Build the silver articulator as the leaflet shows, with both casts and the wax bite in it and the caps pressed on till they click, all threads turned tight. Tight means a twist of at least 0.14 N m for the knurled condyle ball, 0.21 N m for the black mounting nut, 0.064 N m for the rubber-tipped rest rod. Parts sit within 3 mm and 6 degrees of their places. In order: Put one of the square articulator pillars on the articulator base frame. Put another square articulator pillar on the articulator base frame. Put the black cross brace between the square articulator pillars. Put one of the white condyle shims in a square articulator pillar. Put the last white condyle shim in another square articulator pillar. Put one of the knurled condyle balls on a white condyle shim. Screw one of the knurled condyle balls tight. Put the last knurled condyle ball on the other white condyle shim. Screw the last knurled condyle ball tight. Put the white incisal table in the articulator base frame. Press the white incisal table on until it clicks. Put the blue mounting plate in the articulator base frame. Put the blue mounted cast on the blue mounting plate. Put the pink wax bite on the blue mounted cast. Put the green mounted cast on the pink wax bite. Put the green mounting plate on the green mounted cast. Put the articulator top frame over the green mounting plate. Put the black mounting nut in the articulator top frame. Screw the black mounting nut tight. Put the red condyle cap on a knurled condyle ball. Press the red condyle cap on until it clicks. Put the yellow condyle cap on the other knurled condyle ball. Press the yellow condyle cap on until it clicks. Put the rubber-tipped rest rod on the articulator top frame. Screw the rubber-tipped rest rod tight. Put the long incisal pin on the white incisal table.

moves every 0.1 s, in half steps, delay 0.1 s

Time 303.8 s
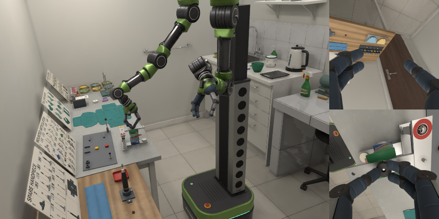C523 R434690635500600500400500499010t500486643i512513646m488513645e482600679 L530619506476579443564469430067t500542645i512458647m488459647e573628610

R504508504497562500500
R506508503499562501500
R504508502499564501500
R504508502499564499500
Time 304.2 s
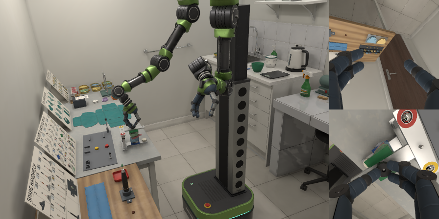C523 R434690635499600500406499534010t500486643i512513646m488513645e487607685 L530619506476579443564469430067t500542645i512458647m488459647e573628610

R503508503499556499500
R503508503499542499500
R501500501500484500500
hold
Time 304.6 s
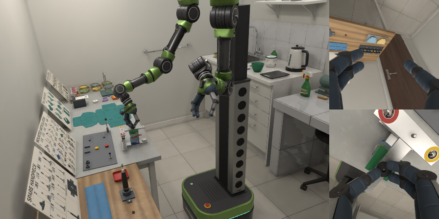C523 R434690635500600500416500554010t500486643i512513646m488513645e490609687 L530619506476579443564469430067t500542645i512458647m488459647e573628610

hold
hold
hold
R503498503500500500500
